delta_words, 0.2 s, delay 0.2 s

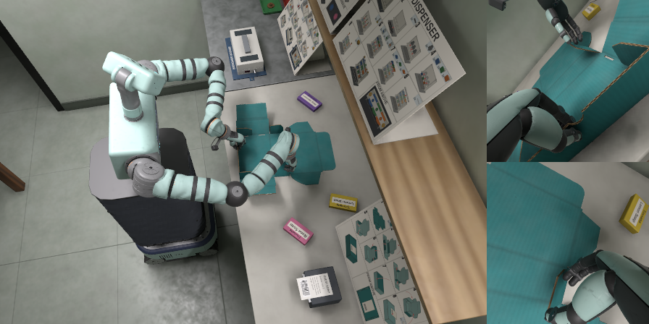R 97 1456 808, -52 82 24, 74 58 -35, 43, tips 13 11 105, 17 66 105, 3 68 105. L -88 1474 902, 0 100 0, -99 0 -13, 0, tips 13 -33 104, 18 -41 105, 4 -43 105. Base. Camera 1526, -4 87 49, 100 4 0

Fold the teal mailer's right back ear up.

R left 2 down 27 away 31 tipaway 0 open 1t500500500i501500500 L left 1 down 5 away 1 tipaway 0 open 1t506467481i495527483m500506497 B500500500
